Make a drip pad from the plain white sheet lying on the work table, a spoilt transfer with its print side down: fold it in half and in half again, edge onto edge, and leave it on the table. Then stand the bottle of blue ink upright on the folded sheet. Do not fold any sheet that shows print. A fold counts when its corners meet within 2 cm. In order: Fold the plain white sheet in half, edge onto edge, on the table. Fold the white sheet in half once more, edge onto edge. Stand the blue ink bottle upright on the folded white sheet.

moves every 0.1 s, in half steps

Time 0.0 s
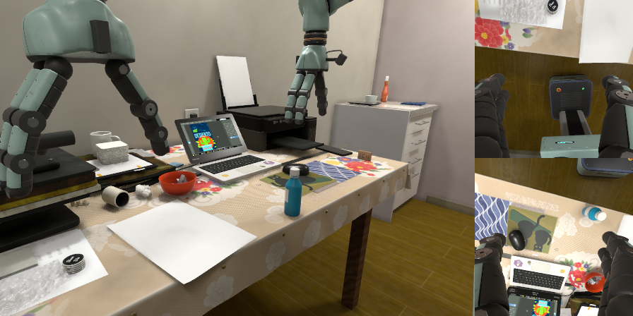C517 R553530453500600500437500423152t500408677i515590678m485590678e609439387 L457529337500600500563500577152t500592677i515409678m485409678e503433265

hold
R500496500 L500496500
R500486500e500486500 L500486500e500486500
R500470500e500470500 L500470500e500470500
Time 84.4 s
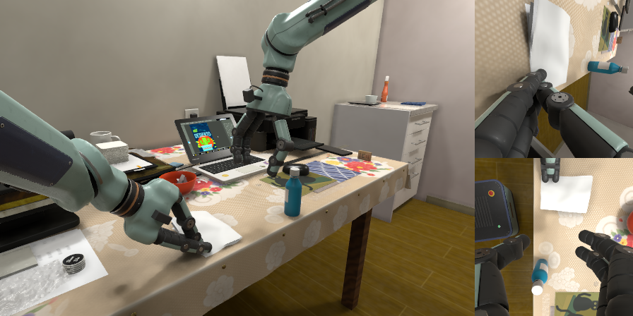C517 R516552412482598489437497577078t500449677i515550678m485549678e604442416 L483583381556564552547423544000t500476675i515479691m485479691e454489272

R597494542514502475500 Li500520496m500524494
R592500541514502475500 Li500522495m500526493
R581500537513500480500 Li500524494m500527493
R561502528510500485500 Li500526494m500516497
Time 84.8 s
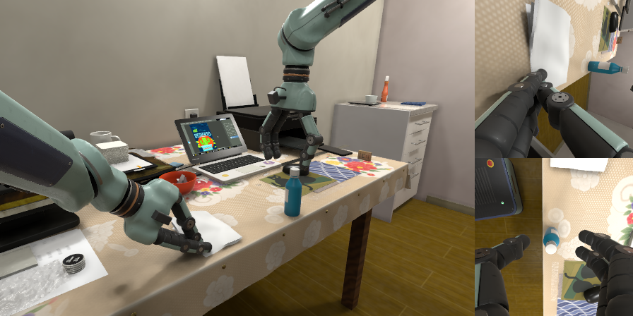C517 R534552420496600498437499578078t500449677i515550678m485549678e610434413 L483583381556564552547423544000t500476675i515479691m485480691e454489272

R537500517507500490500 Lt500482488i500527493m500509498
R516500508 Li500528493m500509498
Li500530492m500511498
Li500531492
Li500532491m500512498
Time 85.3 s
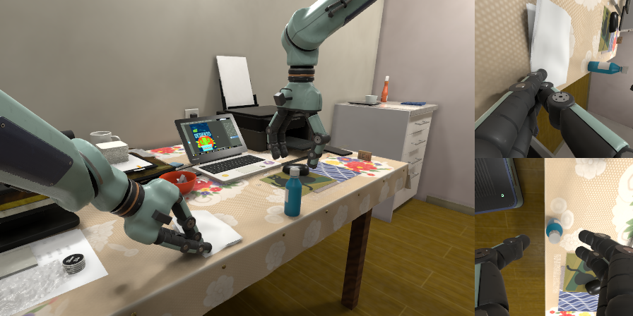C517 R538552421500600500437500578078t500449677i515550678m485549678e611433412 L483583382556564552547423544000t500477675i515479691m485479691e455489272

Li500535489m500515497
Li500537488m500516497
Li500534489m500517496
Li500514497m500519496
Li500509498m500520495
Li500508499m500521495
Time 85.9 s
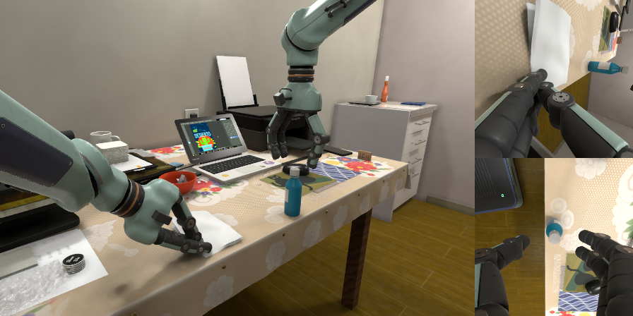C517 R538552421500600500437500578078t500449677i515550678m485549678e611433412 L483583382556564552547423544000t500476675i515479691m485479691e455489272

Lm500523494
Li500510498m500513497
Li500515497m500508498
R502506501t500504500i500496500m500496500 Li500516497m500506499
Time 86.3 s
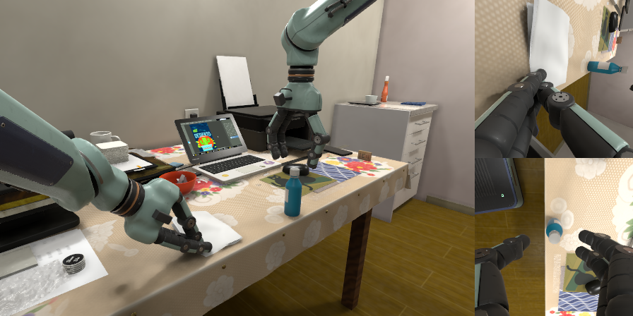C517 R538552421500600500437500578078t500449677i515550678m485549678e611433412 L483582382556564552547423543000t500476675i515478691m485479690e454489272

R502514504t500507500i500493500m500493500 Li500515497m500510498
R506530506t500510500i500490500m500490500 Li500516497m500512498
R504546508t500511500i500489500m500489500 Li500518496m500513498
R504558508t500511500i500488500m500488500 Li500519496m500515497
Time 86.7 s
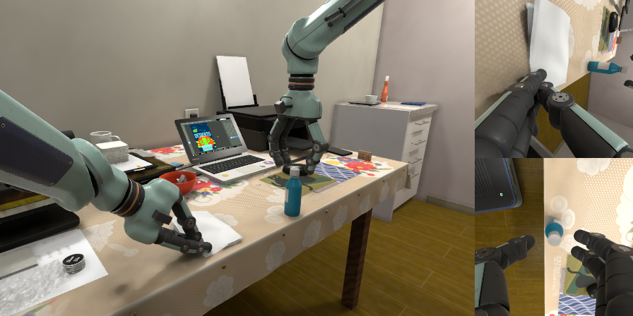C517 R539558422500600500437500578059t500459677i515540678m485540679e610436414 L483582382556564552547423543000t500476675i515478691m485478691e454489272

R502564504t500511500i500488500m500488500 Li500520495m500516497
R502558501t500511500i500488500m500488500 Lt500482488i500521495m500514497
R500550500t500512500i500488500m500489500 Li500523494m500515497
R500534500t500506500i500495500m500494500 Li500526493m500516497
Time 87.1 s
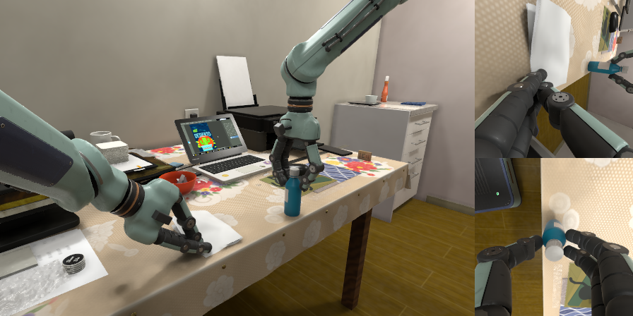C517 R539570423500600500437500578033t500471677i515527678m485525679e607444418 L483583382556564552547423544000t500476675i515479690m485479691e454489272

R501524498t500502499i500499499m500499499 Li500528493m500517496
R500516500t500507497i500494498m500497498 Li500522495m500519496
R500508500t500511496i500490497m500494498 Li500510498m500520495
Rt500513496i500488497m500492498 Li500512497m500521495
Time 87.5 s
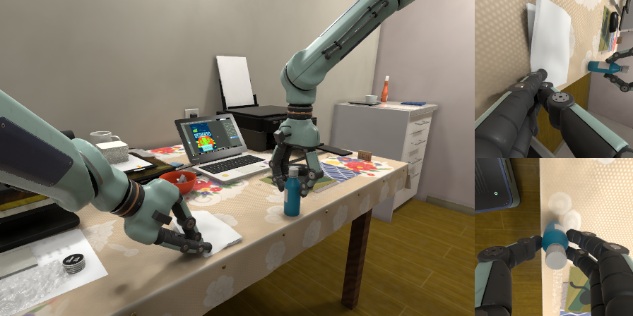C517 R539573423500600500437500578031t500472676i515528678m485523678e606446419 L483583382556564552547423544000t500476675i515479691m485479691e455489272

Li500514497m500522495
Li500513497m500511498
Rm500494498 Li500514497m500509498
Li500515497m500511498
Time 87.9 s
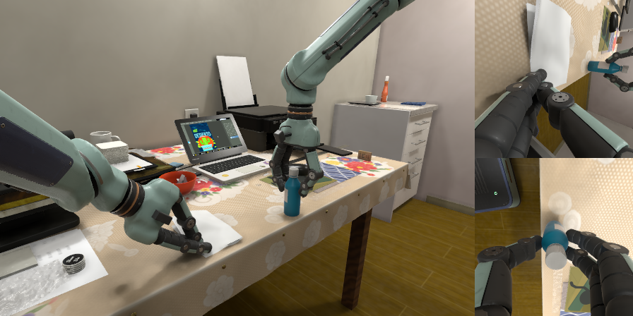C517 R539573423500600500437500578030t500472676i515528678m485522678e606446419 L483583382556564552547423544000t500476675i515478690m485478691e455489272

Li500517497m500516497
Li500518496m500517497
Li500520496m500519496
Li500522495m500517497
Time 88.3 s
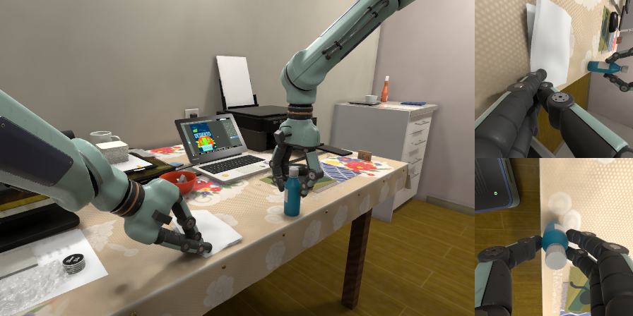C517 R539573423500600500437500578030t500472676i515528678m485522678e606446419 L483583382556564552547423544000t500476675i515479691m485479691e455489272

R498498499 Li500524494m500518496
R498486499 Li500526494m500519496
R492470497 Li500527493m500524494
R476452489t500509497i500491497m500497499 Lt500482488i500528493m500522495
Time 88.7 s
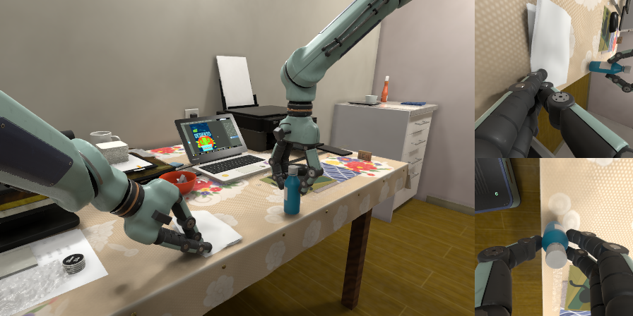C517 R538571423499600500437500578030t500473676i515528678m485521677e607444418 L483583382556564552547423544000t500477675i515479691m485479691e454489272

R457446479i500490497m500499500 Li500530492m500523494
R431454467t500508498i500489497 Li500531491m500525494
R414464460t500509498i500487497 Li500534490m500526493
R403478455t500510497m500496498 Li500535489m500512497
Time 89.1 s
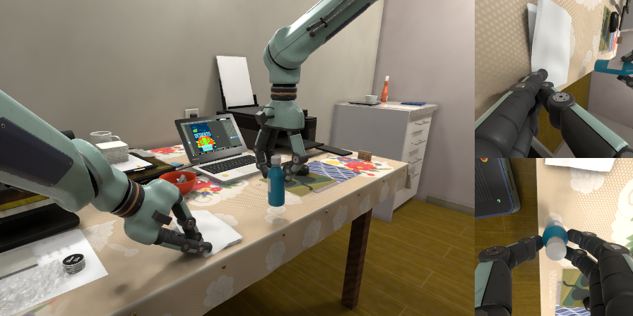C517 R525561417500600500437500578029t500473676i515529678m485521677e598441414 L483583382556564552547423544000t500477676i515480691m485480691e455489272

R401488454t500511496i500486496m500495498 Li500516496m500511498
R400496451 Li500511498m500508498
R400498451 Li500510498
R399500453t500510497 Lt500482488m500511498
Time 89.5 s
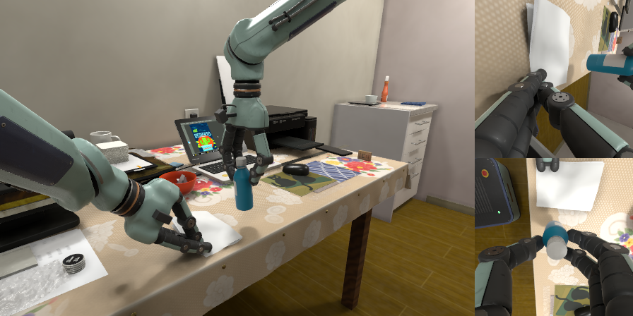C517 R504560407500600500437500578028t500474676i515529679m485519676e581445410 L483582382556564552547423544000t500476675i515478691m485478690e455489272

R403504455 Li500513498m500508499
R410518458 Li500514497m500506499
R423530464 Li500515497m500508499
R444542473 Li500517497m500510498
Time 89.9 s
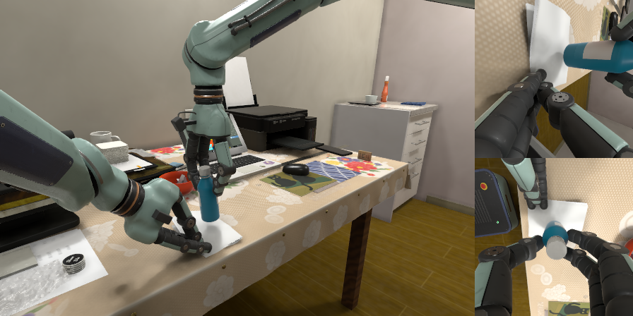C517 R485563398500600500437500578028t500474676i515529679m485519676e564454404 L483582382556564552547423544000t500476675i515478691m485478691e455489272

R463544483 Li500518496m500511498
R483536493 Li500519496m500518496
R494524498 Li500521495m500519496
R500516500 Li500522495m500520496
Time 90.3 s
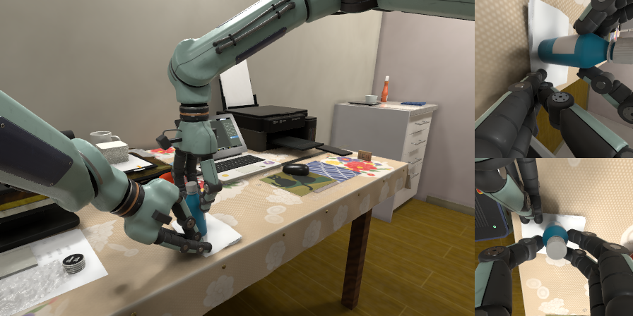C517 R480571396500600500437500578028t500474676i515529679m485519676e558460402 L483583382556564552547423544000t500476675i515479691m485479690e455489272

R502510501 Li500523494m500521495
Li500525494m500520496
Li500526493m500521495
R501508498 Li500516496m500522495
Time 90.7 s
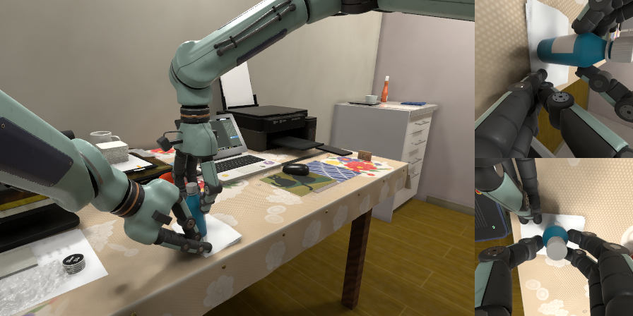C517 R480571396499600500437500578028t500474676i515529678m485519676e559461402 L483583382556564552547423544000t500476675i515480691m485479691e455489272

Li500513497m500524494
R500500500 Li500508499m500525494
Ri500485496m500498500 Li500511498m500526493
Li500513498m500527493
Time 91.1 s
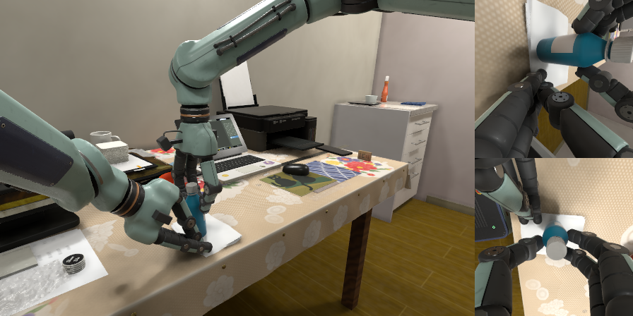C517 R480571396500600500437500578028t500474676i515529678m485519676e559461402 L483583382556564552547423544000t500476675i515479691m485479691e455489272

Li500511498m500529492
Li500513498m500530492
R500500500 Li500514497m500531491
Li500515497m500514497
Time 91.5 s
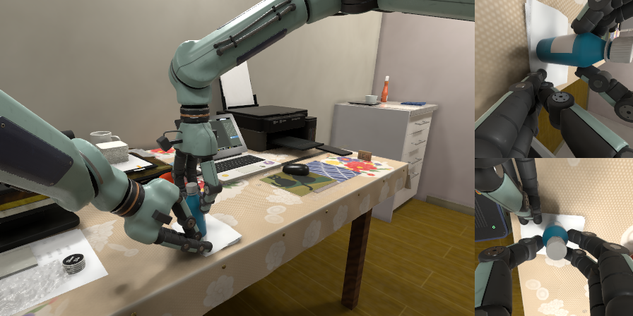C517 R480571396500600500437500578028t500474676i515529678m485519677e559461402 L483582382556564552547423543000t500477675i515479691m485480691e455489272

Li500517496m500509498
Li500518496m500508499
Rt500507498i500490497 L500500500i500520495m500509498
Rt500502500i500498500m500499500 L498496499i500521495m500511498
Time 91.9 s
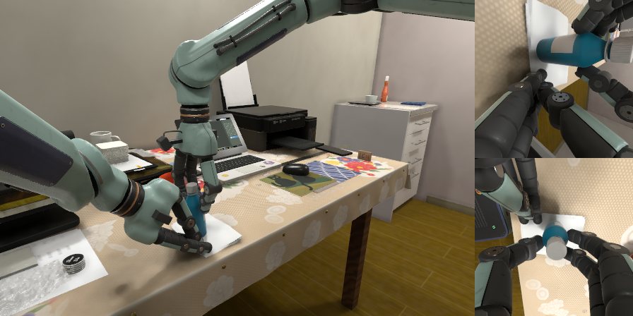C517 R480571396500600500437500578028t500473676i515529678m485519677e559461402 L483582382556564552547423544000t500476675i515479691m485478691e455489272

Rt500499500i500501500m500501500 L497490498i500512498m500515497
L493480496i500507499m500513497
Rt500499500i500501500m500502500 L488472490i500507499m500510498
L476464482i500507499m500508499
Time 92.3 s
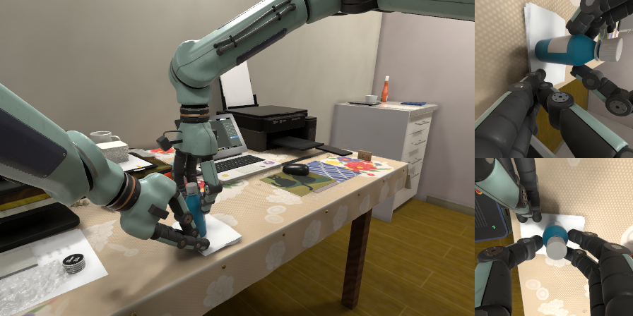C517 R480571396500600500437500578031t500472677i515531679m485520677e559461402 L481579380556564552547423544000t500475675i515477691m485478691e454486270

Rt500496500i500503500m500504500 L464458471i500507499m500511498
Rt500492500i500507500m500511501 L459454456i500507499
R500498500t500489500i500509499m500515501 L460452445t500484488i500506499m500510499
R501494498t500489500i500510499m500516501 L465452436t500484487i500507499m500510498
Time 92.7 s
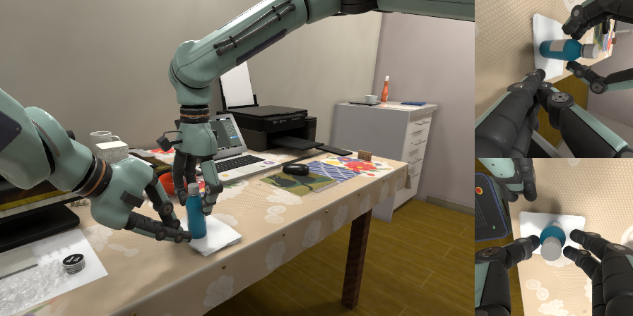C517 R480571396500600500437500578047t500464677i515537679m485530677e559461402 L473569372556564553547424544000t500475675i515476691m485477691e452478262

R501484498t500489500i500510500m500515501 L473454432i500510499m500506499e494462436
R501466498t500489500i500511500m500513500 L477456433t500482485e497464436
R500450500t500491500i500509500m500511500 L483460439t500480484m500507499e500468442
R500440500t500494500 L487470454t500481483
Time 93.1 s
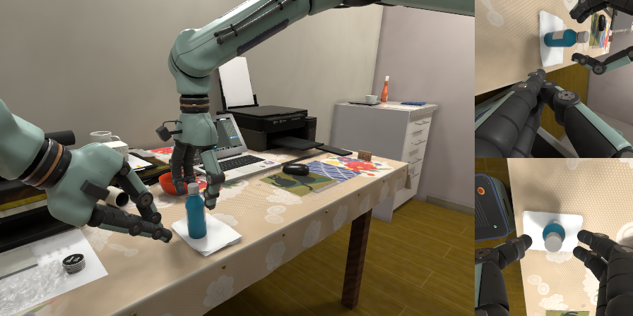C517 R480564396499600500437499578074t500451677i515549678m485546678e560456402 L468560358555565553547424544000t500477675i515477691m485476691e451469249

R504436498i500501500 L493482471t500475478m500506499
R507430493 L496492488t500477480i500508499
R515426484 Lt500478480m500505499
R525424473 Lt500474476
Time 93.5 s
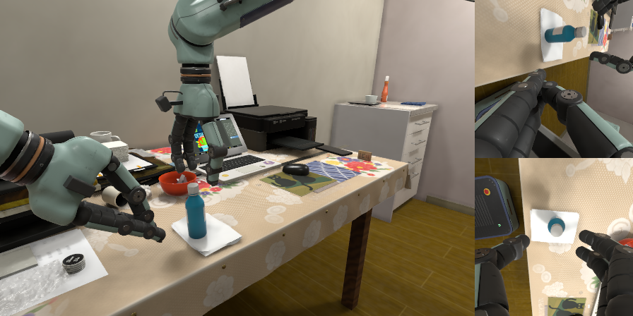C517 R481550394499600500437499578079t500448677i515550678m485550678e564447400 L467558354556564552547423544000t500478674i515477691m485477691e452467245

R529428471 Lt500479480i500507499m500504500
R524444475 Lt500480481
R515462481 Lt500479481
hold
